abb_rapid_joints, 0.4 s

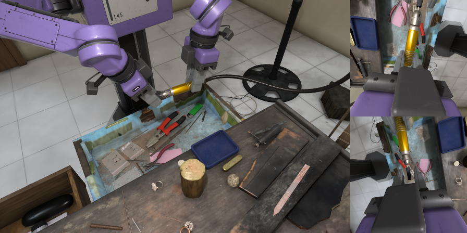R joints 122 43 58 96 -26 -74 -27, 528 -127 200, -1 44 -90, 99 -9 -5, 30. L joints 134 2 39 80 -2 -68 -39, 537 -5 192, -1 -21 -98, -100 8 -1, 23. Torso joints 598. Camera 953 -277 633, -58 29 -76, 50 86 -6
T_ROB_R: MoveAbsJ [122.5,43.4,57.6,95.8,-25.7,-74.3,-26.7], vmax, fine, tool0;
T_ROB_R: g_MoveTo 29.9;
T_ROB_L: MoveAbsJ [133.9,2.3,39.1,80.0,-2.1,-68.3,-38.7], vmax, fine, tool0;
T_ROB_L: g_MoveTo 23.3;
Set_torso [597.9];

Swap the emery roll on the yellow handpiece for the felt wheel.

T_ROB_R: MoveAbsJ [122.4,43.4,57.5,96.0,-26.0,-73.9,-26.7], vmax, fine, tool0;
T_ROB_L: MoveAbsJ [134.2,2.3,39.0,80.3,-2.3,-68.0,-38.7], vmax, fine, tool0;
T_ROB_L: g_MoveTo 0.0;
